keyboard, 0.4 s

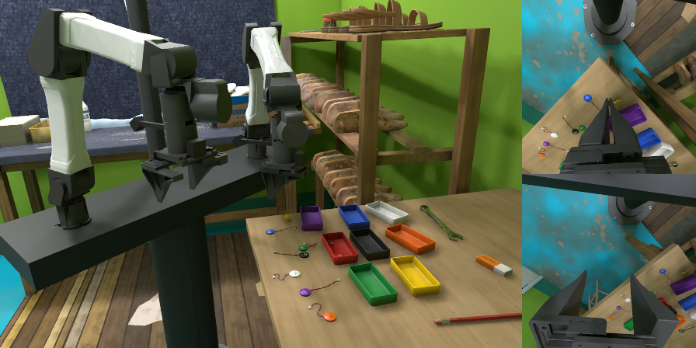R -183 288 732, 1 100 0, 68 0 74, 75. L 4 378 903, 0 100 -4, 49 3 87, 3. Camera 449, -2 34 94, 100 5 0

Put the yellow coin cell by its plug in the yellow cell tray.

L> d56 r33 s48 k8 e11 l5 x3
